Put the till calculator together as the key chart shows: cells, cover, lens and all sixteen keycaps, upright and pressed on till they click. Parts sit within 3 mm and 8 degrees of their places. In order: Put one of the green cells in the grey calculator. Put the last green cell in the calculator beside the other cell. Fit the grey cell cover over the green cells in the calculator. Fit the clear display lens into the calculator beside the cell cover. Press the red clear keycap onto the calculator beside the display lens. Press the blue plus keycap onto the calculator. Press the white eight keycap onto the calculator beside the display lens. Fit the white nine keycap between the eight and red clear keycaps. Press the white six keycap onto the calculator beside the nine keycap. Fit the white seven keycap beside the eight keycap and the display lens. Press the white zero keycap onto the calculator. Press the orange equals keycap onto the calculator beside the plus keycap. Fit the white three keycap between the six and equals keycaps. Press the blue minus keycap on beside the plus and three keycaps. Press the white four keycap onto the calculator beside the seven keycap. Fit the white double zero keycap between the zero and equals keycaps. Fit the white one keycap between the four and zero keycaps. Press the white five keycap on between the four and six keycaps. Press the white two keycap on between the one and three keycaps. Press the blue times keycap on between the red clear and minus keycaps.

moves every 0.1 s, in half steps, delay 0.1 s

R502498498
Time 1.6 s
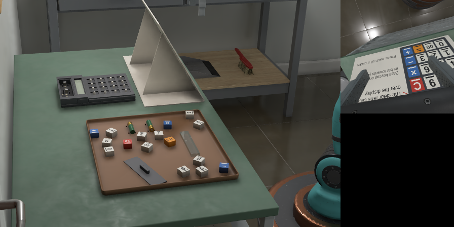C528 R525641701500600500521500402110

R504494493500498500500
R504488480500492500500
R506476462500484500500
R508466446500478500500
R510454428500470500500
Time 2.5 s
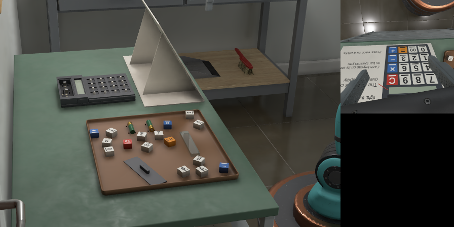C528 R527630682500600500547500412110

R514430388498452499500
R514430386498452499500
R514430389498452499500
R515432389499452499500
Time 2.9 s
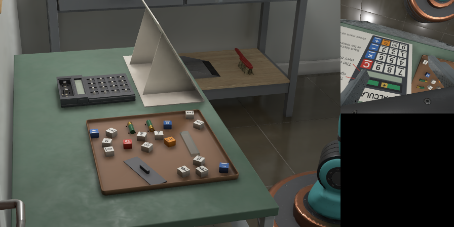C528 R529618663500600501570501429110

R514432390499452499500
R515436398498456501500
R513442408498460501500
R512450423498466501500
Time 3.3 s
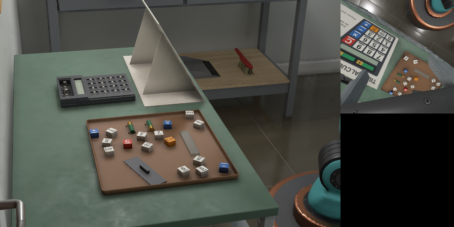C528 R531607645500600501587501451110

R508458435497472499500
R506470451497478499500
R505478465497486499500
R505486479500492500500
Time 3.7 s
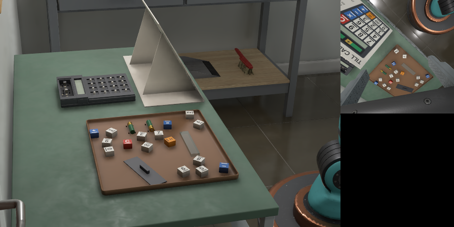C528 R532601635500600500594500465110

R503492490500496500500
hold
hold
hold
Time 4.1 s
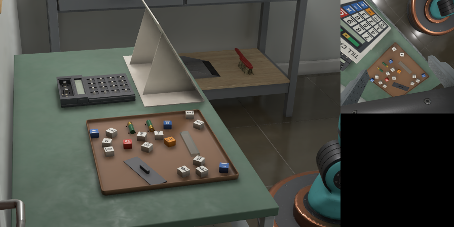C528 R532599632500600500595500469110

hold
hold
R504496501
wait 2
R504496499
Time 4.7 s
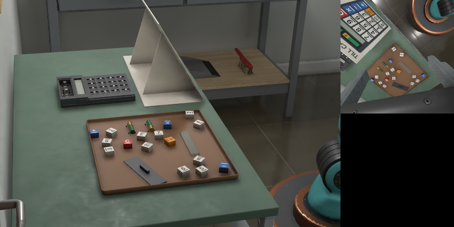C528 R533599632500600500595500469110

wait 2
B502500500
B511500500
B526500500
B542500500
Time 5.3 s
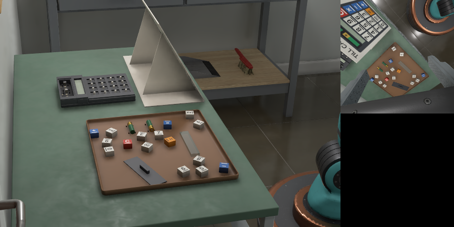C528 R532599632500600500595500469110

B552500500
B551500500
B542500500
B525500500
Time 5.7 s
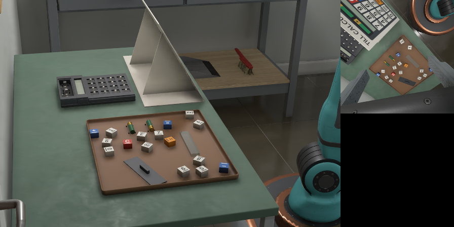C528 R510599628500600500595500469110

hold
hold
hold
hold
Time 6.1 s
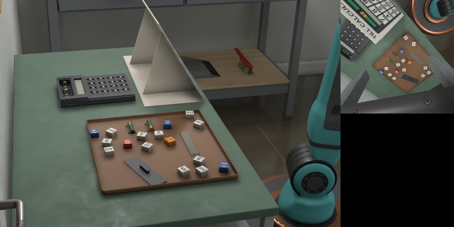C528 R508599627500600500595500469110

hold
hold
hold
R494500489500498500460
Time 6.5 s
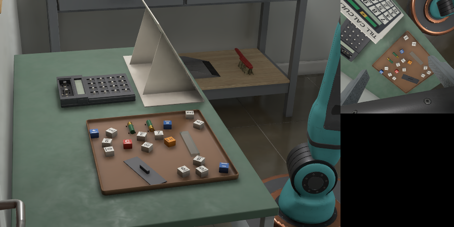C528 R507599627500600500595500469110

R486504477500498500460
R475516462500494500460
R468532453500492500460
R464556446500486500460
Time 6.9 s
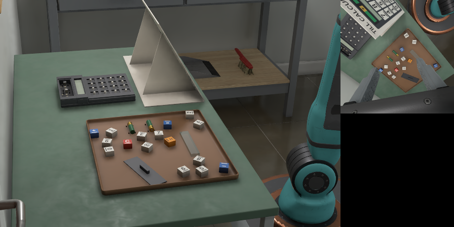C528 R504602622500600500596500472069

R461578445500482500460
R464598446498480501476
R468610452498478500500
R473618459498478500500
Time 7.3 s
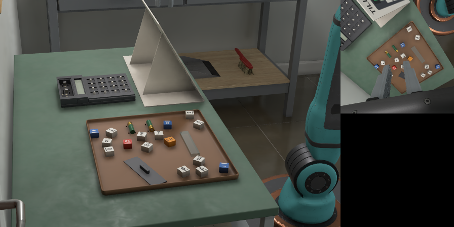C528 R497617612501600500598499482023

R475622464498476502500
R479624469498476502500
R483626474500478502500
R486626477500478500500
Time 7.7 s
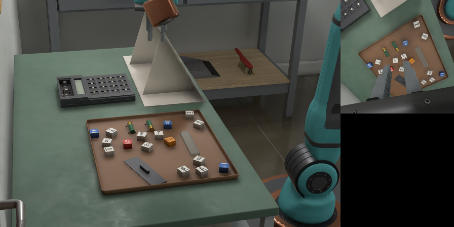C528 R493639607500600500600500497023

R489628480500478500500
R492628484498476500500
R492628488498476502500
R495624490498478502500
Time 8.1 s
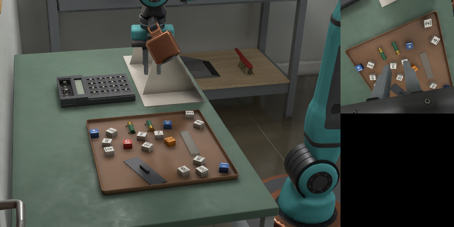C528 R491659604500600500600500509023

R495620491500480500500
R499610494500482500500
R499600496500484500500
R500584498
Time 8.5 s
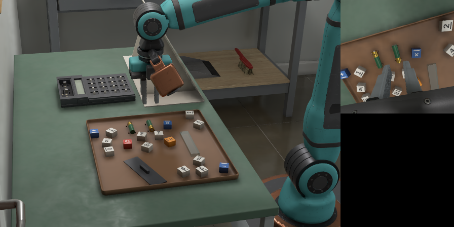C528 R490682602500600500598500522023

R502572498500494502500
R502558500
R502548500500498500500
R502532500
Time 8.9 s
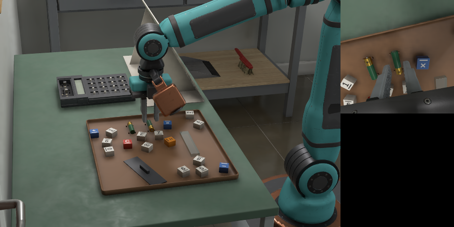C528 R490692602500600500597500524023

R500522500
hold
hold
R502498500
